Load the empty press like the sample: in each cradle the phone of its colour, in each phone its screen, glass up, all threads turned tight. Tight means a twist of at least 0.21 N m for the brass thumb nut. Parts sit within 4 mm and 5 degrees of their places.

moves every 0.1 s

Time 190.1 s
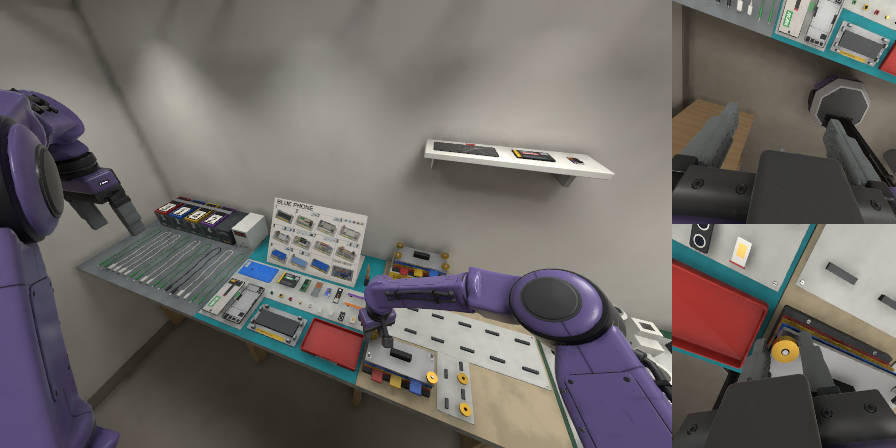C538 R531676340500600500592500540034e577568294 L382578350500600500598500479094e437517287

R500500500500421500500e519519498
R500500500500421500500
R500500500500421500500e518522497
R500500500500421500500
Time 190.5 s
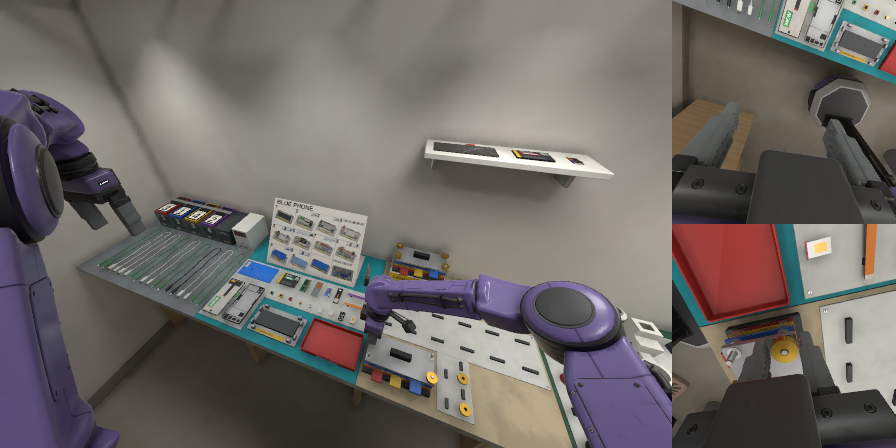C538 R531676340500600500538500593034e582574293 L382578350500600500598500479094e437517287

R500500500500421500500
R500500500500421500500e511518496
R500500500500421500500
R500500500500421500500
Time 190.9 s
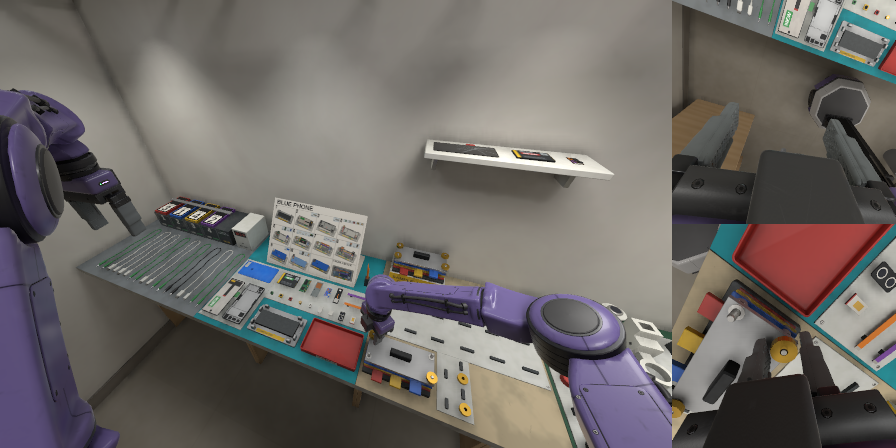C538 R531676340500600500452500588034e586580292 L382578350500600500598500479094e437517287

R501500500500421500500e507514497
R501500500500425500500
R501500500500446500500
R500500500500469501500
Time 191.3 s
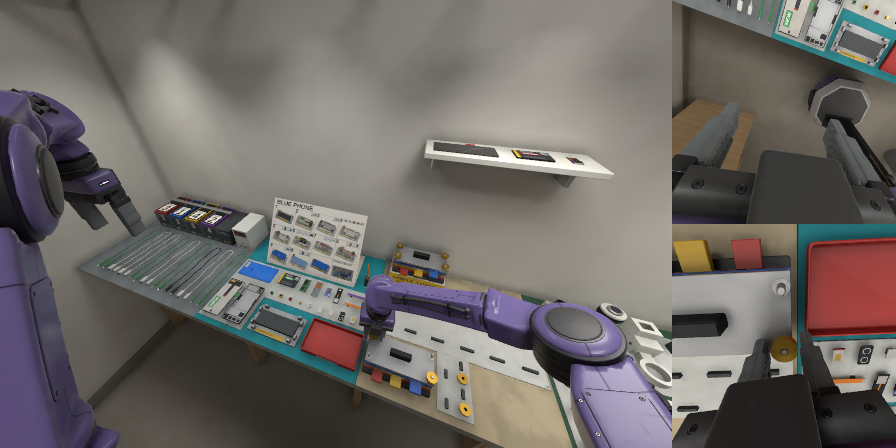C538 R531676340500600500401500514034e588584291 L382578350500600500598500479094e437517287

hold
hold
hold
hold
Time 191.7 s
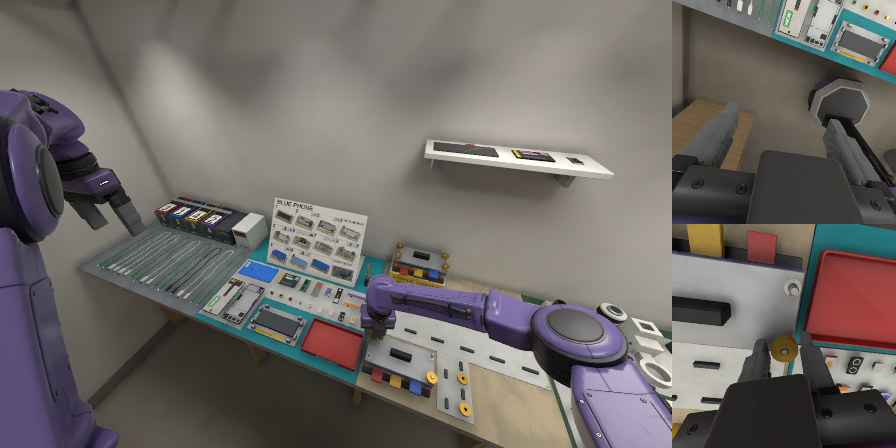C538 R531676340500600499400500503034e588585291 L382578350500600500598500479094e437517287

R500500500500525500483e500498500
R500500500500550500500
R500500500500570499500e495488502
R500500500500576500500
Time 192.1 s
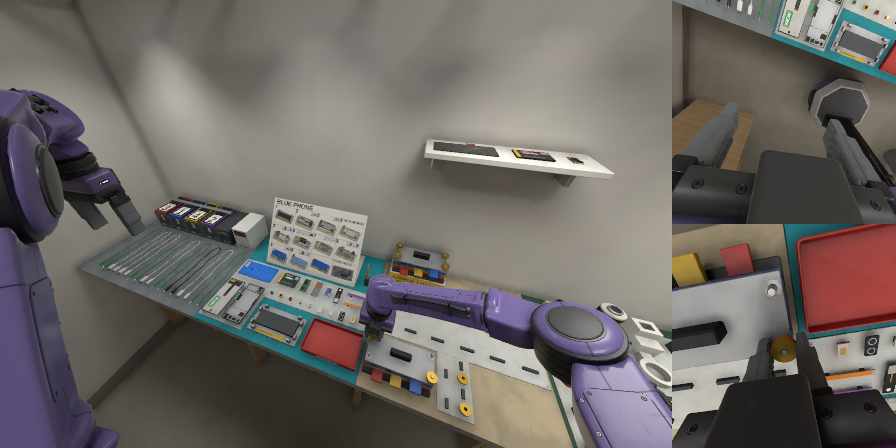C538 R531676340499600500410500543027e588583291 L382577350500600500598500479094e437517287

R500500500500578500500e493486503
R500500500500579500500
R499500500500580500500e490484503
R499500500500579500500
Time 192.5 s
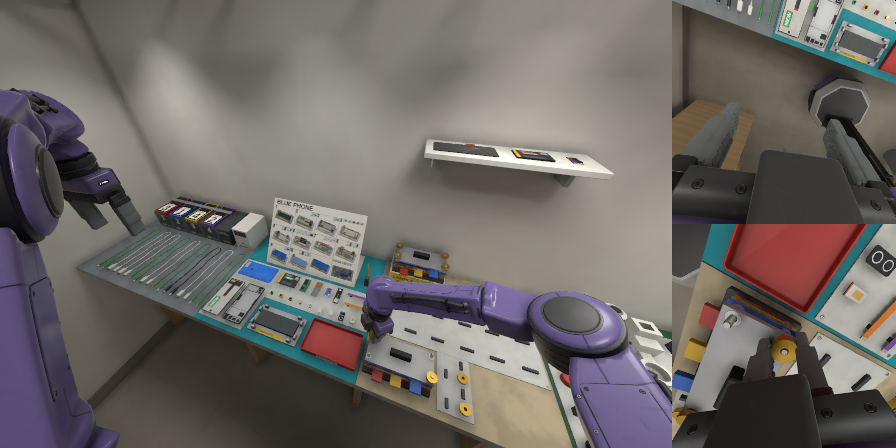C538 R531677340499600500476500597027e585578292 L382578350500600500598500479094e437517287

R499500500500579500500e486482503
R499500500500579500500
R499500500500579500500e485483502
R499500500500579500500
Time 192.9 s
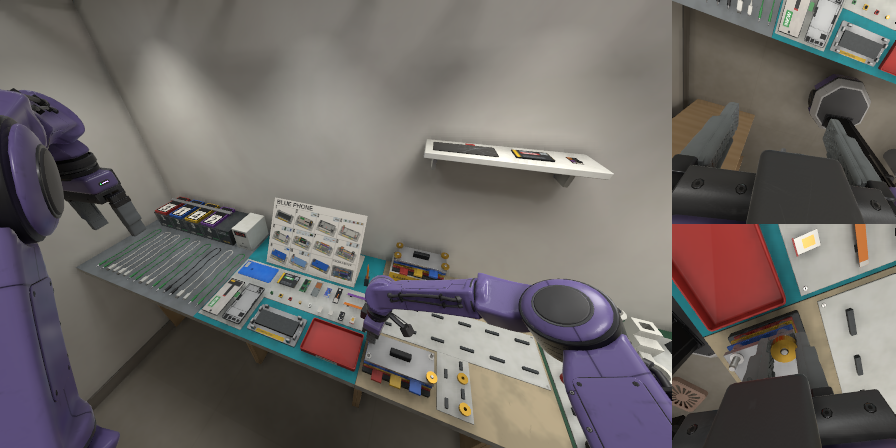C538 R531676340500600500560500580027e580572293 L382578350500600500598500479094e437517287

R500500501500579500500
R500500501500579500500e480483501
R500500501500580500500
R500500501500580500500
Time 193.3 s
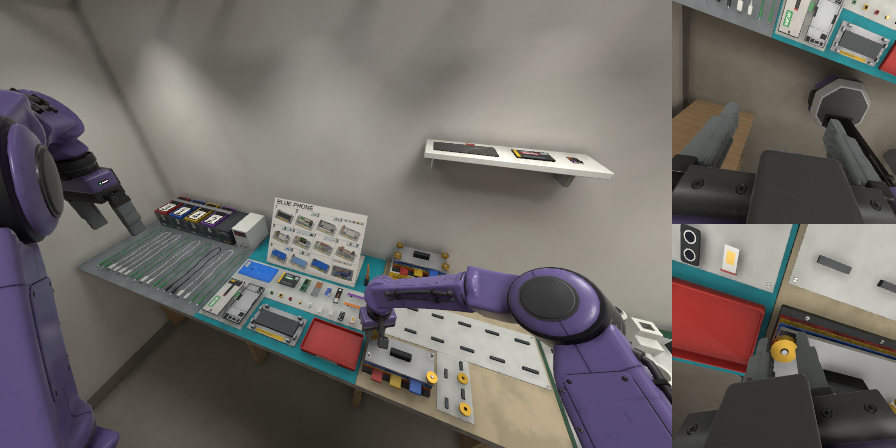C538 R531676340500600500599500516027e574566294 L382577350500600500598500479094e437517287

R500500501500579500500e476484499
R500500501500579500500
R500500501500579500500
R500500501500579500500e473487497
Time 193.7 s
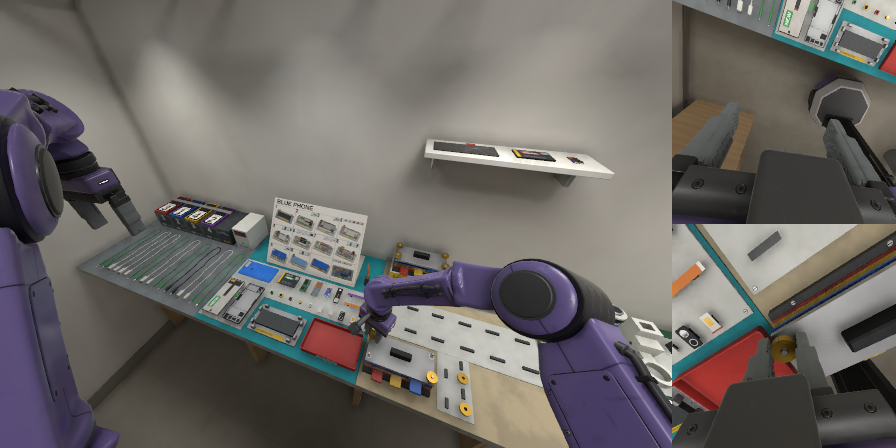C538 R531676340500600500574500433027e566561294 L382577350500600500598500479094e437517287

R500500501500579500500
R500500500500579499500e473490496
R500500500500579499500
R500500500500575499510
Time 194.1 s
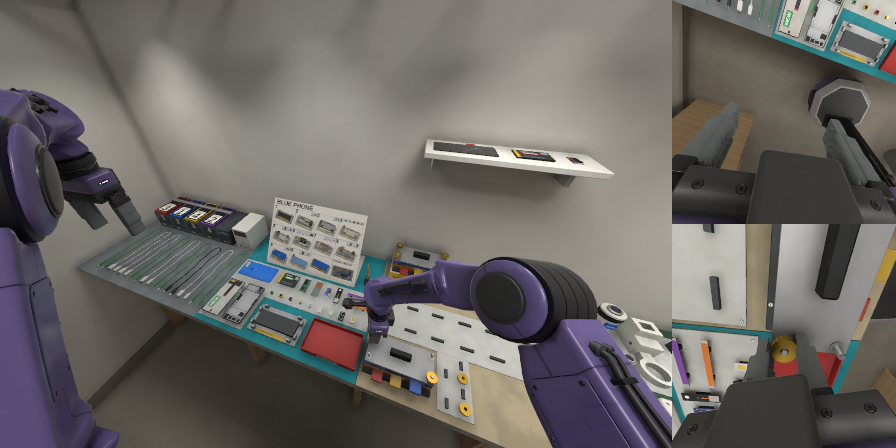C538 R531677340500600500484500401027e557558292 L382578350500600500598500479094e437517287

R500500500500555499507
hold
hold
R501499500500499500500
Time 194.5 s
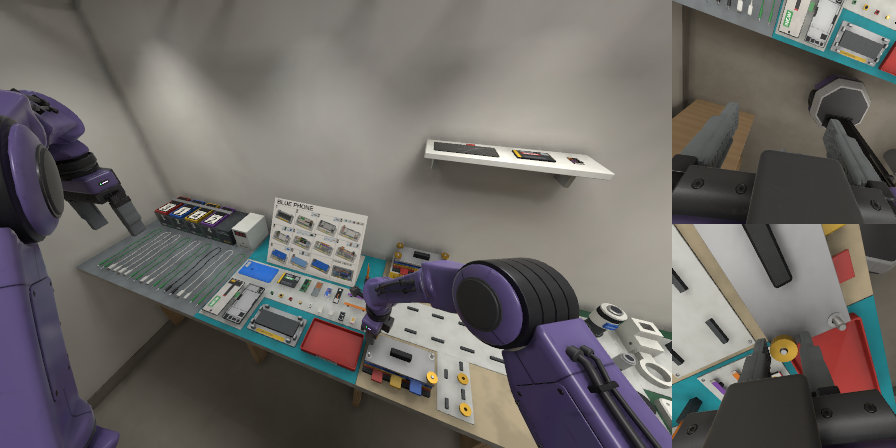C538 R531677340501600500440500420034e552557291 L382578350500600500598500479094e437517287

R501500500500476500500e512502502
R500500500500452500500
R500500500500433500500
R500500500500424500500
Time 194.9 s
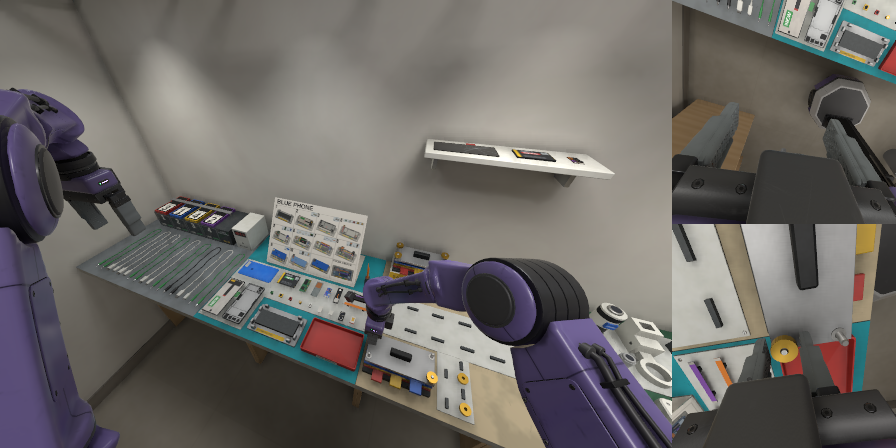C538 R531676340501600500477500403034e556557292 L382577350500600500598500479094e437517287

R500500500500422500500e530510505
R500500500500421500500
R501500501500421500500
R501500500500421500500
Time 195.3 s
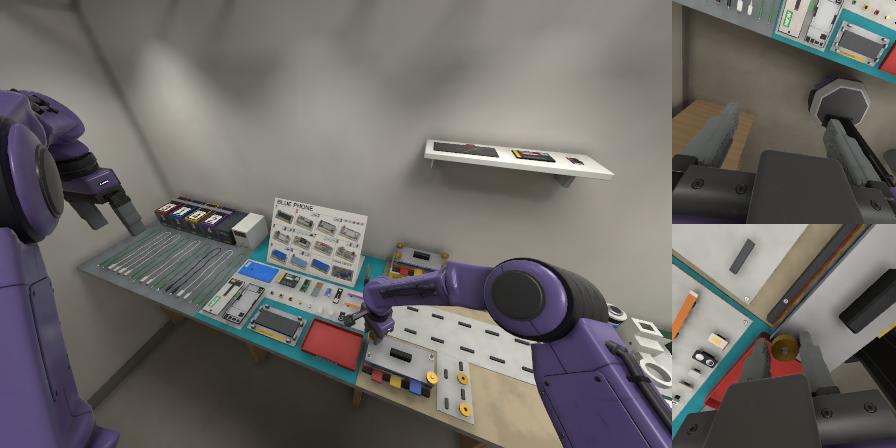C538 R531677340501600500551500414034e565561293 L382578350500600500598500479094e437517287

R500500500500421500500e529516501
R500499500500421500500
R500500500500421500500
R500500500500422500500e522519500
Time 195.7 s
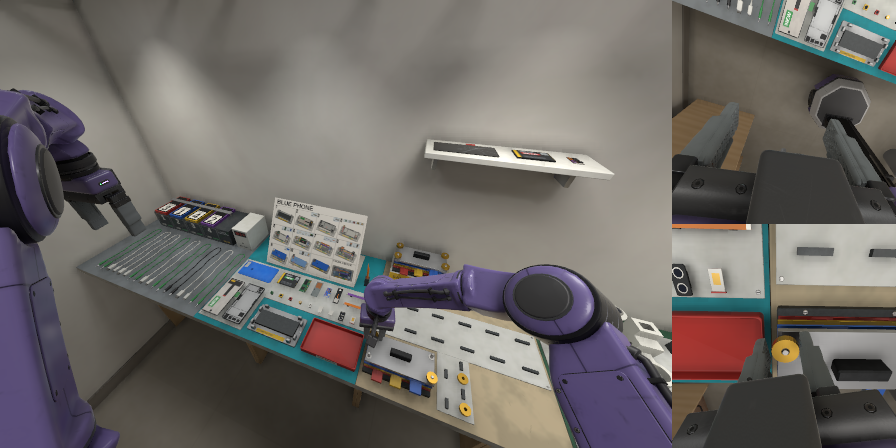C538 R531677340500600501599500486034e574566294 L382578350500600500598500479094e437517287

R500500500500422500500
R500500500500422500500e522521498
R501500500500421500500
R501500500500421500500
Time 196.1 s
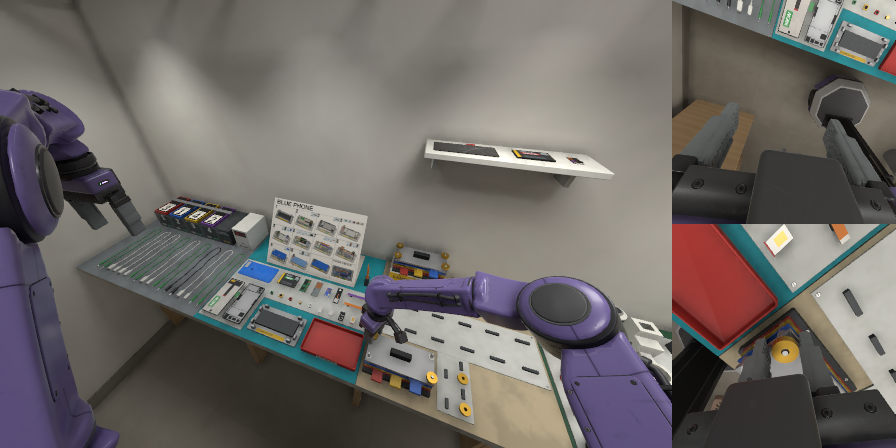C538 R531677340500600500566500575034e581572293 L382578350500600500598500479094e437517287

R500500500500421500500e514517497
R500500500500421500500
R500500500500421500500e513518497
R500500500500421500500
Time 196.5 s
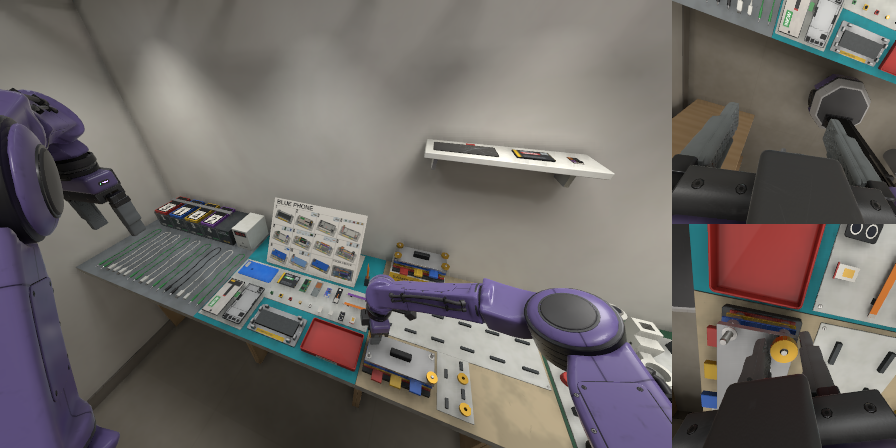C538 R531676340500600500484500599034e585577293 L382578350500600500598500479094e437517287

R500500500500421500500e509518497
R500500500500421500500
R500500500500421500500e508515496
R500500500500425500500
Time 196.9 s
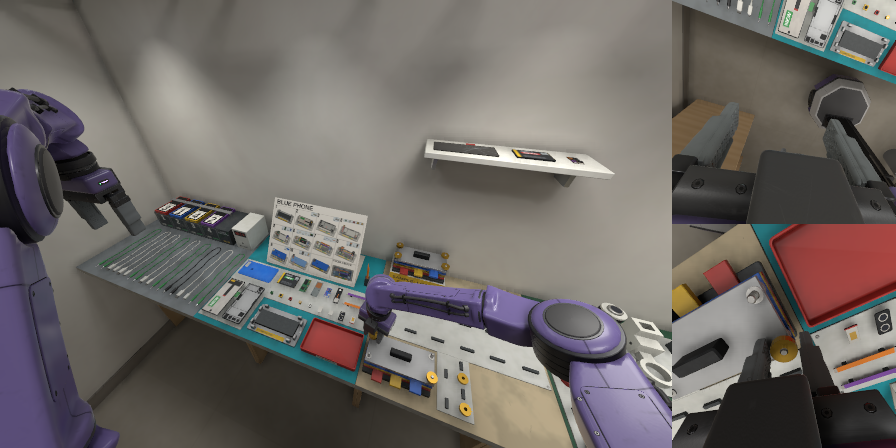C538 R531676340500600499419501559034e587583292 L382577350500600500598500479094e437517287

R500500500500445500500
R500500500
hold
hold
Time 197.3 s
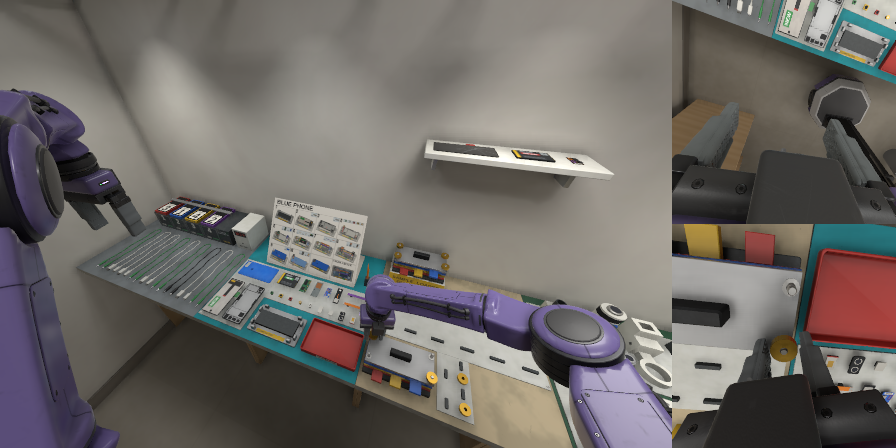C538 R531677340500600499400500504034e588585291 L382578350500600500598500479094e437517287

hold
hold
R500500500500525500483e500499500
R500500500500549500500
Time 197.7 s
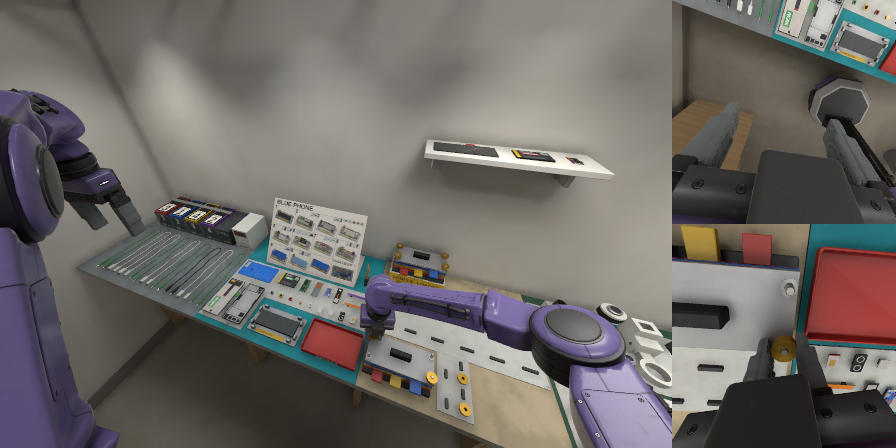C538 R531677340500600499401500516026e588585291 L382578350500600500598500479094e437517287

R500500500500569500500e496490502
R500500500501576500500
R500500500501578500500e495485502
R499500500500579500500
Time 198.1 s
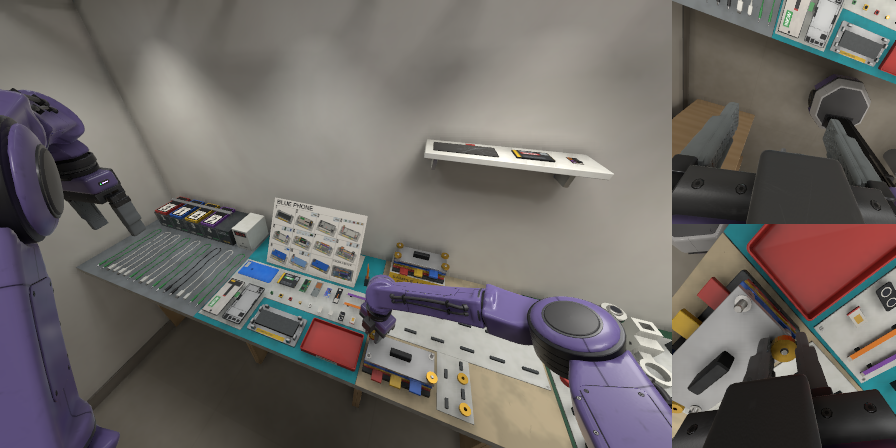C538 R531677340500600500445500584026e586581292 L382578350500600500598500479094e437517287

R499500500500579500500e490484503
R499500500500579500500
R499500500500579500500e488484503
R499500500500580500500
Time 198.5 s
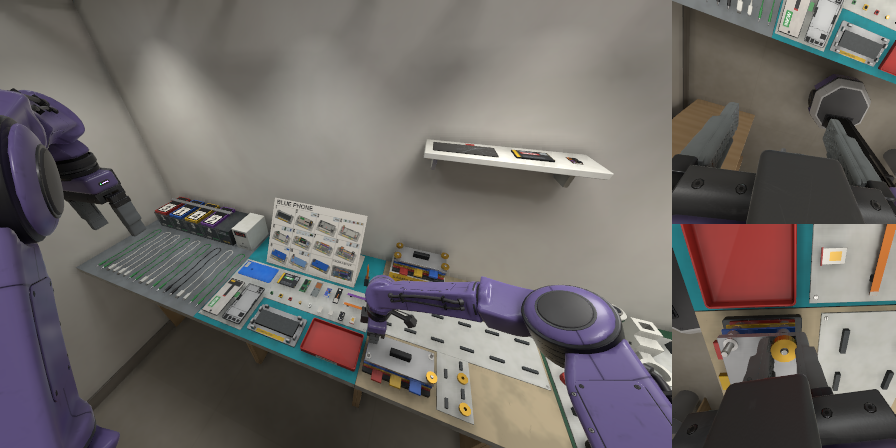C538 R531677340500600500530500595026e583576293 L382578350500600500598500479094e437517287

R499500500500580500500e486483502
R499500501500579500500
R499500501500579500500e483482501
R499500501500579500500
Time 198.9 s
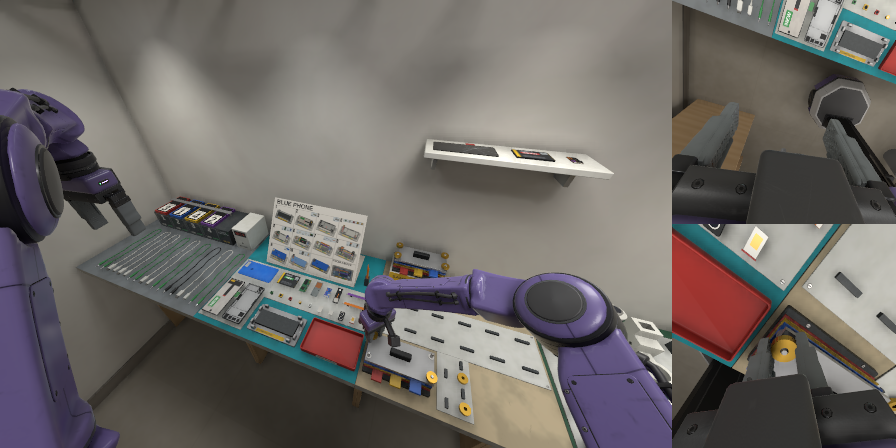C538 R531677340500600500593500537026e578570294 L382577350500600500598500479094e437517287

R500500501500579500500e479483501
R500500501500579500500
R500500501500579500500e476484500
R500500501500579500500
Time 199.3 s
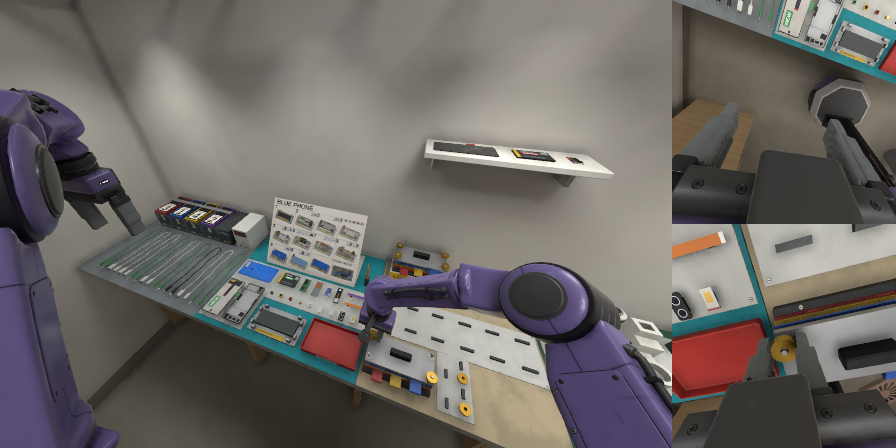C538 R531677340500600500592500461026e571564294 L382577350500600500598500479094e437517287

R500500501500579499500e474486498
R500500501500579499500
R500500501500579499500
R500500501500579499500e471490496
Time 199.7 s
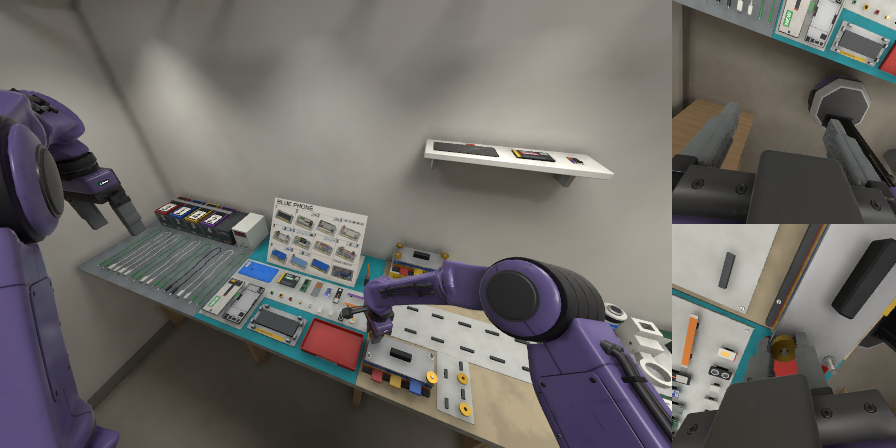C538 R531677340500600500518500402026e562560293 L382578350500600500598500479094e437517287

R500500500500579499500
R500500500500575500510
R500500500500555500508
hold
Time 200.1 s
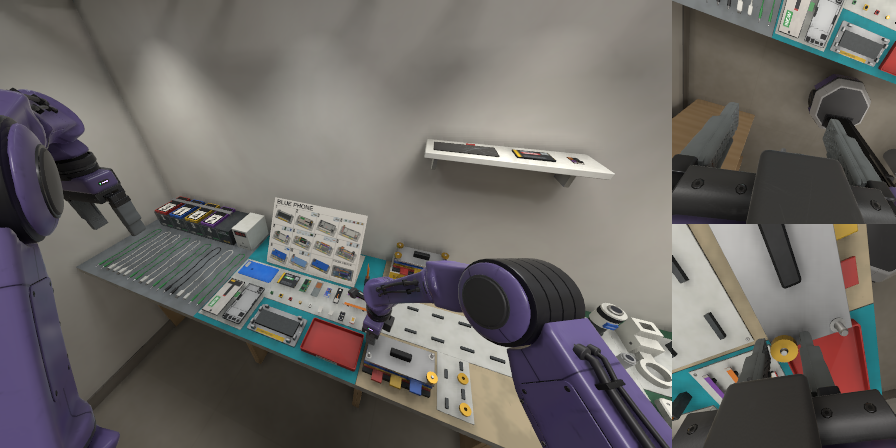C538 R531677340500600500445500417034e554557292 L382578350500600500598500479094e437517287

hold
R500500500500499500500
R500500500500477500500
R500500500500454500500e518503503
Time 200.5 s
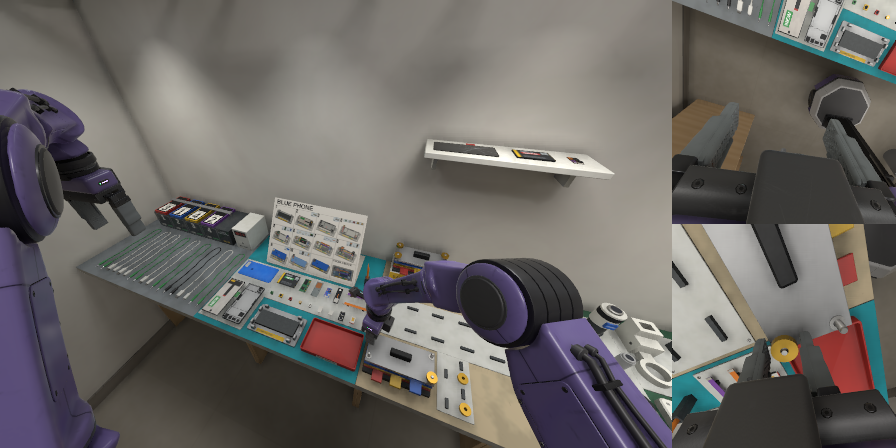C538 R531677340500600500450500413034e553557292 L382578350500600500598500479094e437517287

R500500500500436500500
R501500500500429500500e528507504
R501500500500426500500
R501500500500426500500e527510503
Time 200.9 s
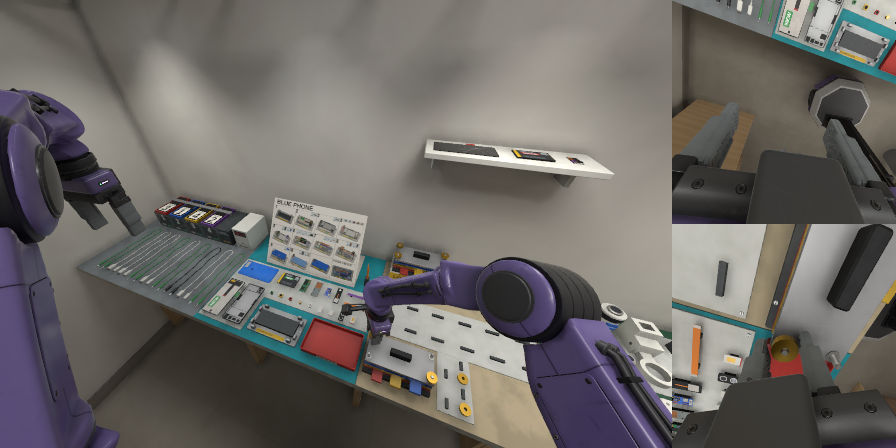C538 R531677340500600500526500404034e561559293 L382578350500600500598500479094e437517287

R500500500500425500500
R500500500500425500500e528514502
R500500500500425500500
R501500501500426500500
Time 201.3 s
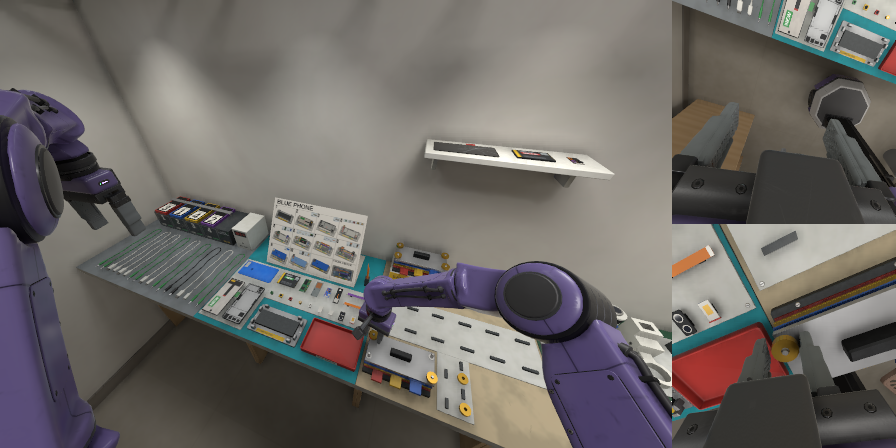C538 R531677340500600500584500446034e569563294 L382578350500600500598500479094e437517287

R501500500500426500500e525517500
R500500500500426500500
R500500500500426500500
R500500500500425500500e520518498
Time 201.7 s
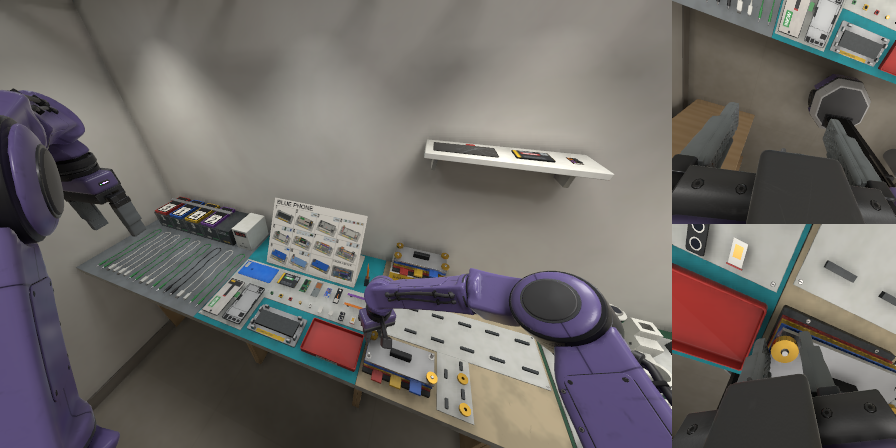C538 R531677340500600500593500536034e576569294 L382578350500600500598500479094e437517287

R500500500500425500500
R500500500500425501500
R500500500500425500500e515517497
R500500500500425500500
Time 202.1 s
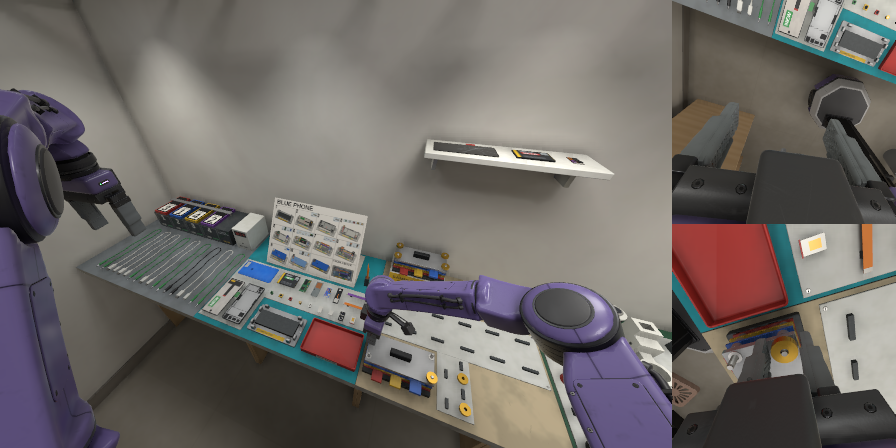C538 R531677340500600500535500594034e582574293 L382578350500600500598500479094e437517287

R500500500500425500500
R501500500500426500500e512516497
R500500500500426500500
R500500500500426500500e510516496
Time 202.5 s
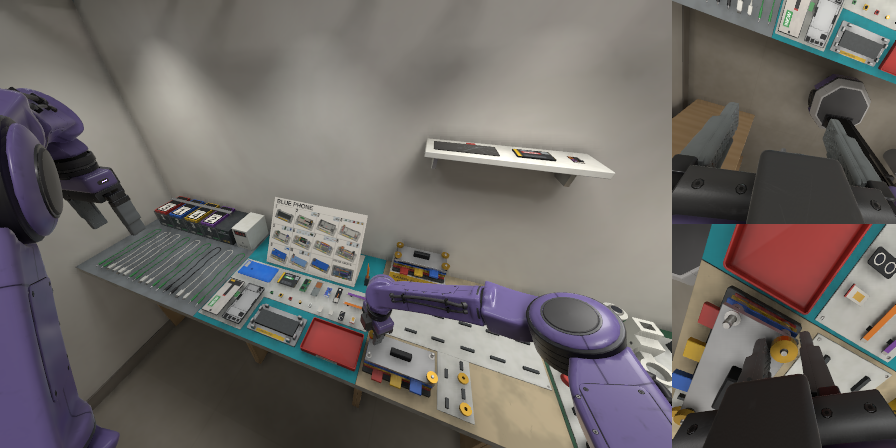C538 R531676340500600500454500589034e585579292 L382577350500600500598500479094e437517287

R500500500500425500500
R500500500500425500500e508516496
R500500500500425500500
R500500500500429500500
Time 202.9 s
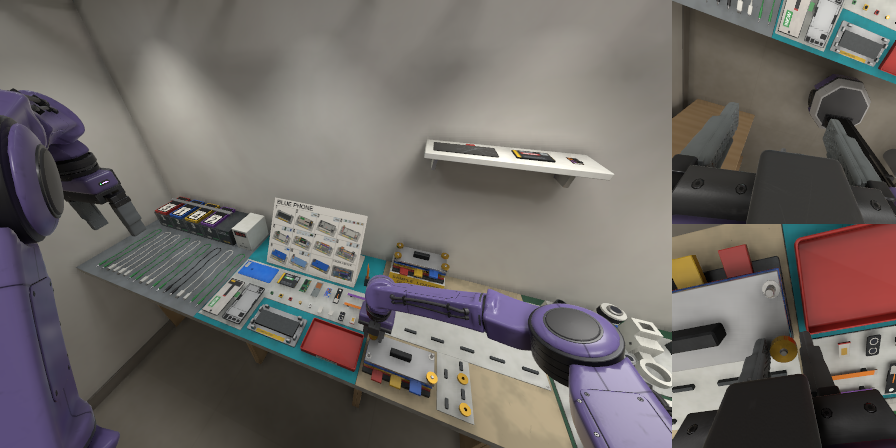C538 R531677340500600499403501525034e588585291 L382578350500600500598500479094e437517287

R501500500500448501500
hold
hold
R500500500500497500500
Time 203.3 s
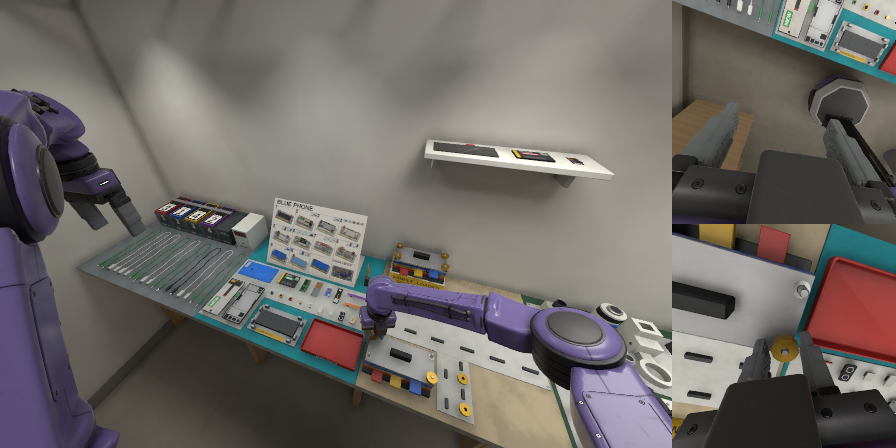C538 R531677340500600499400500490034e589586291 L382578350500600500598500479094e437517287

hold
hold
R500500499500523500483e499499501
R500500499500547500500
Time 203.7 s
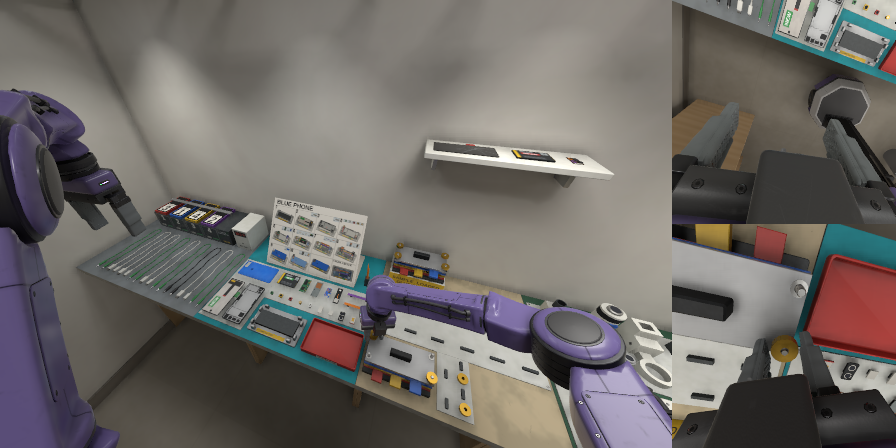C538 R531677340500600499400500501034e589586291 L382578350500600500598500479094e437517287

R500500500500566500500e497492502
R500500500500572500500
R500500500500574500500
R500500500500574500500e493485503
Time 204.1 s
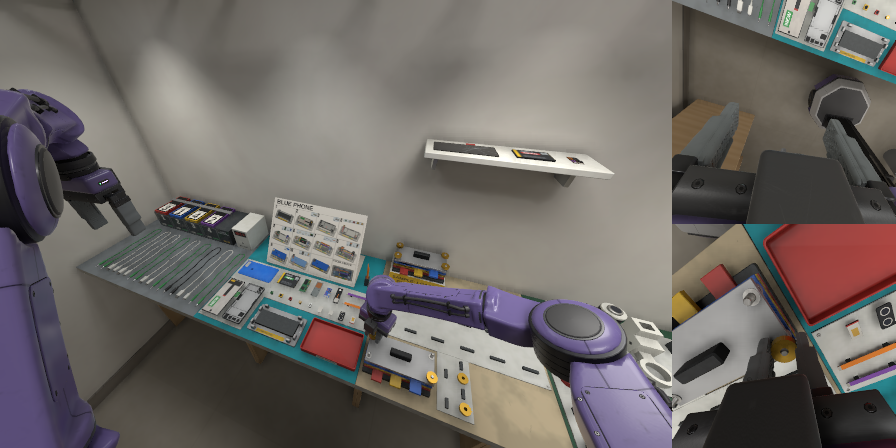C538 R531677340499600500430500572026e587582292 L382577350500600500598500479094e437517287

R500500500500575500500
R500500500500575500500e492488503
R499500500500575500500
R499500500500575500500
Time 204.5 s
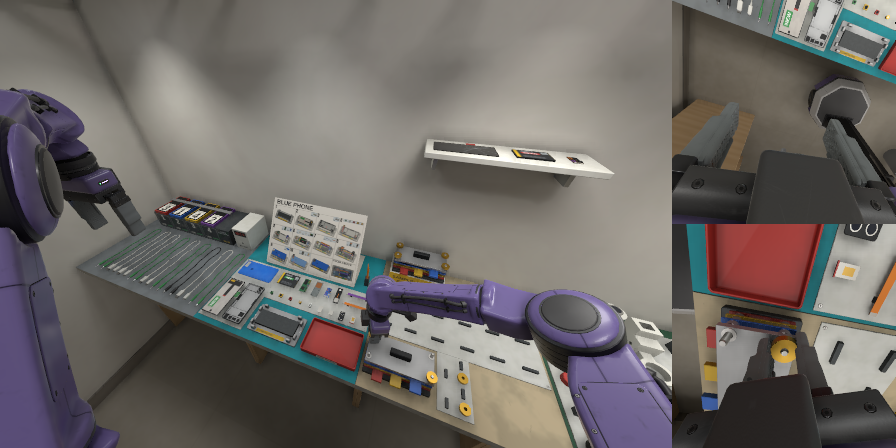C538 R531677340499600500507500600026e585578293 L382577350500600500598500479094e437517287

R499500500500574500500e487484503
R499500500500574500500
R500500500500575500500e487485502
R500500501500575500500
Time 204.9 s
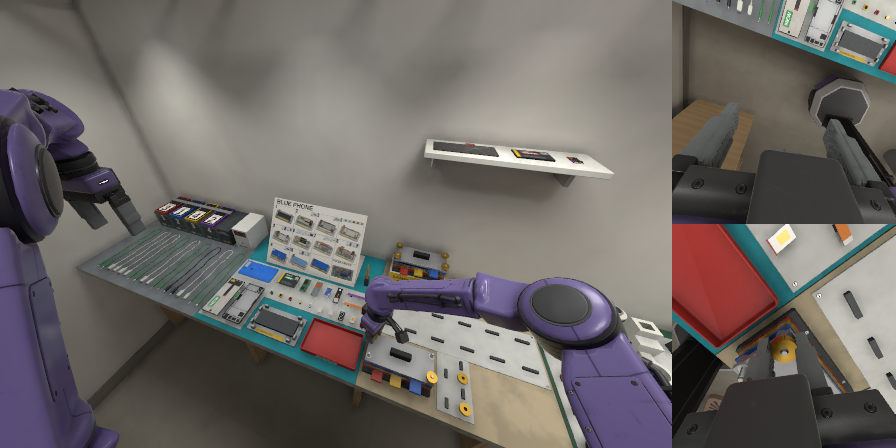C538 R531677340500600501572500570026e580572293 L382577350500600500598500479094e437517287

R500500501500575500500
R500500501500574500500e482484501
R500500501500575500500
R500500501500575500500
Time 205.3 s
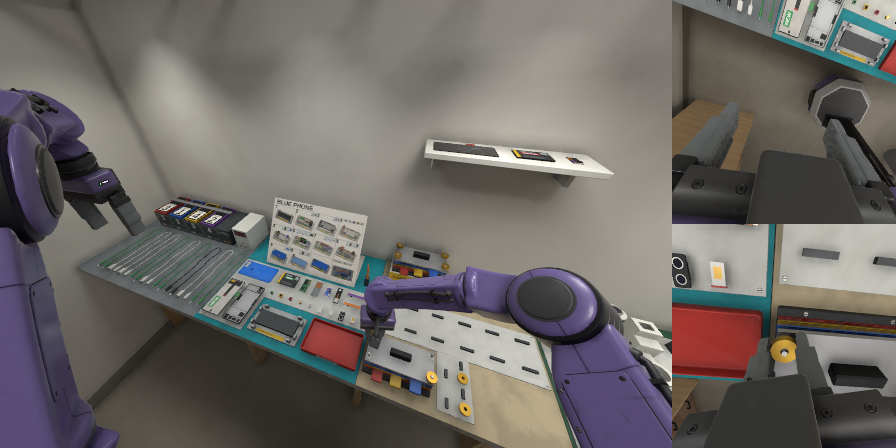C538 R531677340500600500599500483026e574567294 L382578350500600500598500479094e437517287

R500500501500575500500
R500500501500575500500e476486499
R500500501500575500500
R500500501500574500500
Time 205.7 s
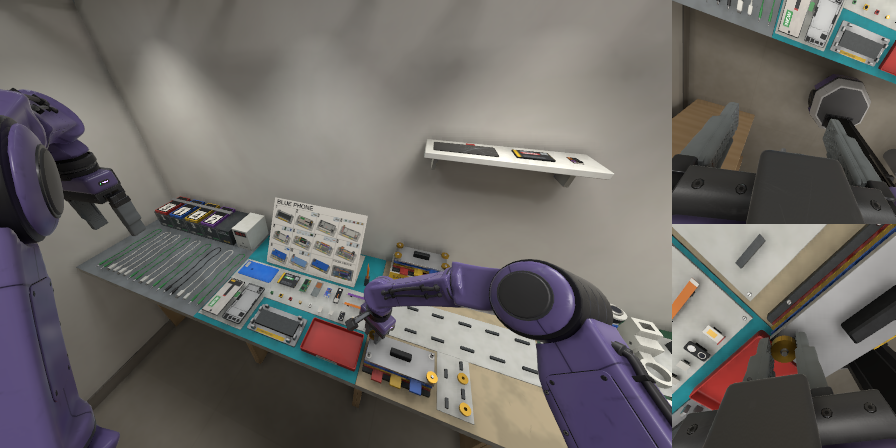C538 R531677340500600500553500415026e567562294 L382577350500600500598500479094e437517287

R500500501500574500500e474490498
R500500501500571499500
R500500501500552499500
R500500501500530500500
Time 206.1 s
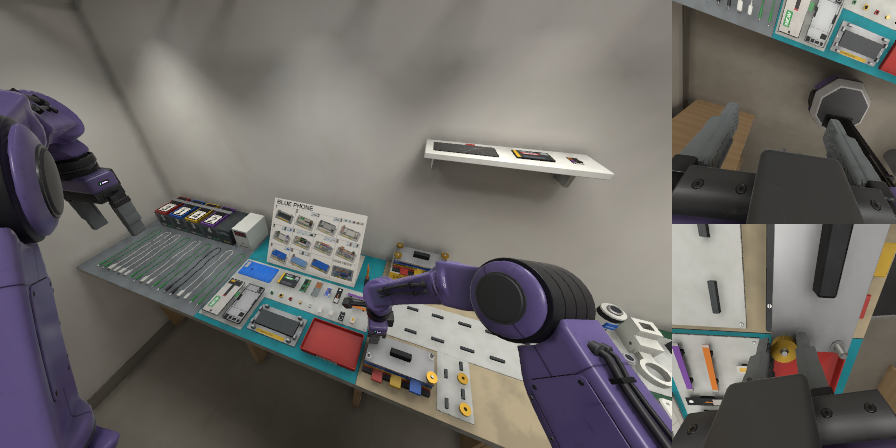C538 R531677340500600500486500401027e559559293 L382578350500600500598500479094e437517287

hold
hold
hold
hold
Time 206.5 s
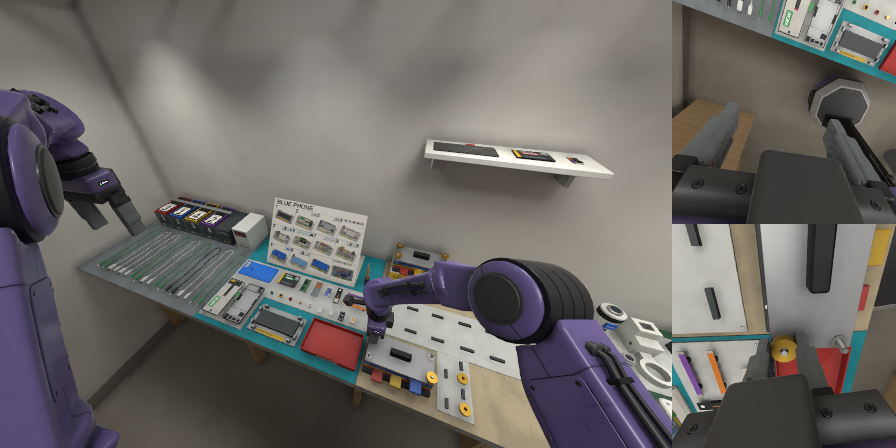C538 R531677340500600500480500402027e558559293 L382578350500600500598500479094e437517287

R501500500500501499510
hold
hold
R500500500500500500500
R500496500
